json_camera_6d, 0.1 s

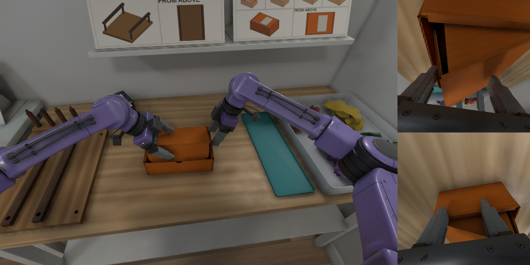R 55 11 676, -35 67 65, 9 72 -69, 58. L -97 33 618, 56 41 72, -7 -84 54, 89. Base. Head -7 46. Camera 1399, 0 -70 -71
{"right": {"position": [0.055, 0.011, 0.676], "rotation": [0.931, 0.187, 0.312, 0.089, 0.715, -0.693], "gripper": 0.058}, "left": {"position": [-0.097, 0.033, 0.618], "rotation": [-0.824, 0.354, 0.443, -0.073, -0.841, 0.536], "gripper": 0.089}, "base": [0.000, 0.000, 0.000], "head": [-0.122, 0.798]}

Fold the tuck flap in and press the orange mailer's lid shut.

{"right": {"position": [0.055, 0.015, 0.680], "rotation": [0.935, 0.181, 0.306, 0.091, 0.710, -0.698], "gripper": 0.058}, "left": {"position": [-0.096, 0.044, 0.619], "rotation": [-0.819, 0.407, 0.405, -0.074, -0.774, 0.628], "gripper": 0.088}, "base": [0.000, 0.000, 0.000], "head": [-0.124, 0.798]}
